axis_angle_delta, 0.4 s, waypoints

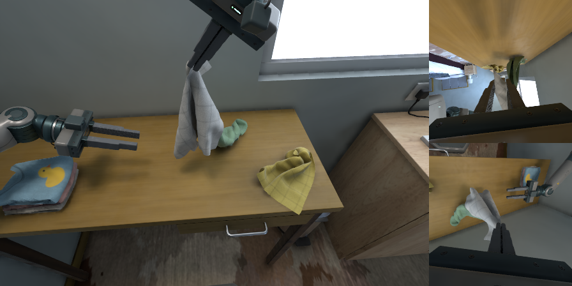R 537 0 1207, 39 46 -80, 15 83 54, 2. L 540 187 983, 0 -95 -30, 100 0 -1, 33. Base. Head -5 49. Camera 133 -5 1419, 65 -5 -75, -8 -100 0

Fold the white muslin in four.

right position: 0.2 -1.6 1.3; rotation: 0.70 -0.63 -0.34 0.2; gripper: 0.1
left position: -0.6 -2.8 -0.6; rotation: -1.00 -0.04 0.00 5.1; gripper: 3.6
base: 0.0 0.0 0.0
head: -0.1 0.0
